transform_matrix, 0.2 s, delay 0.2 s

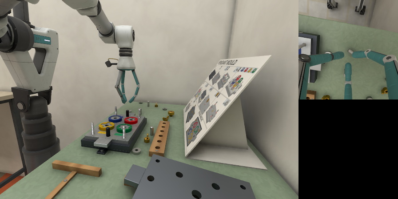R 459 70 887, 0 -1 -100, 34 94 -1, 21, tips 0 -17 199, 15 8 199, -14 8 199. Base. Camera 700 -579 1066, -19 95 -24, 98 20 2
matrix: -0.939 0.343 0.002 0.459 0.343 0.939 -0.007 0.070 -0.004 -0.006 -1.000 0.887; gripper: 0.021; thumb: 0.000 -0.017 0.199; index: 0.015 0.008 0.199; middle: -0.014 0.008 0.199
base: 0.000 0.000 0.000

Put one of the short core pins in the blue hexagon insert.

matrix: -0.915 0.404 0.004 0.462 0.404 0.915 0.000 0.074 -0.004 0.001 -1.000 0.862; gripper: 0.022; middle: -0.015 0.008 0.199
